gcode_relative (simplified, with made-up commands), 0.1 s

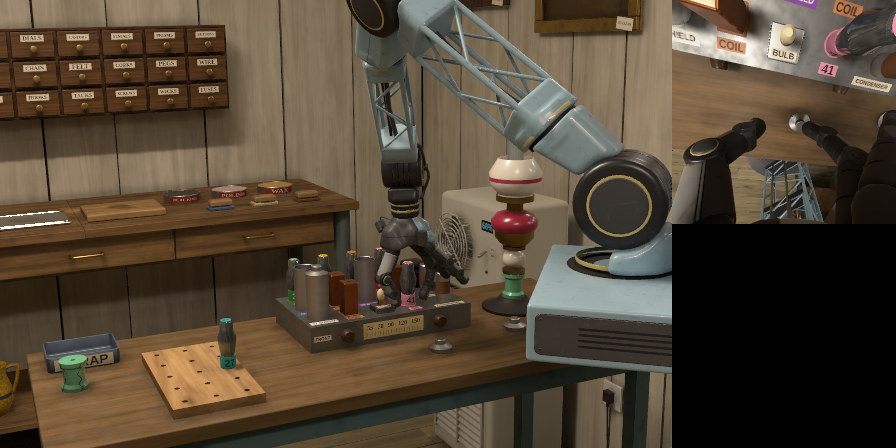R 495 -387 125, -3 -5 -100, -64 -77 6, 49, tips 0 -37 176, 30 124 157, 0 35 178, -30 125 157. Base. Camera 44 1346 669, 33 -92 -21, -94 -33 -3

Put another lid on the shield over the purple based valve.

G91 G1 X-15.2 Y-1.5 Z-12.5 A0.0 B-0.1 C-1.1 S49.5
